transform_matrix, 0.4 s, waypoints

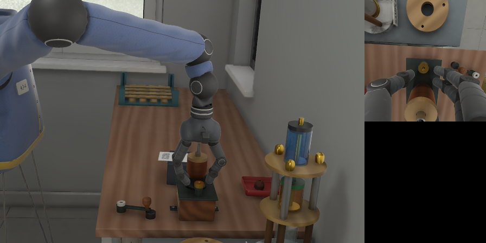R 734 -337 129, 0 0 -100, -99 -11 0, 44, tips 0 -37 178, 15 30 178, -15 29 178. Base. Camera 703 -1702 737, -1 95 -31, 100 3 6
matrix: 0.107 -0.994 -0.001 0.734 -0.994 -0.107 -0.003 -0.337 0.003 0.001 -1.000 0.129; gripper: 0.044; thumb: 0.000 -0.037 0.178; index: 0.015 0.030 0.178; middle: -0.015 0.029 0.178
base: 0.000 0.000 0.000

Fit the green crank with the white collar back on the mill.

matrix: 0.108 -0.994 0.004 0.734 -0.994 -0.108 -0.003 -0.340 0.003 -0.003 -1.000 0.130; gripper: 0.039; thumb: 0.000 -0.032 0.177; index: 0.015 0.030 0.177; middle: -0.015 0.030 0.178
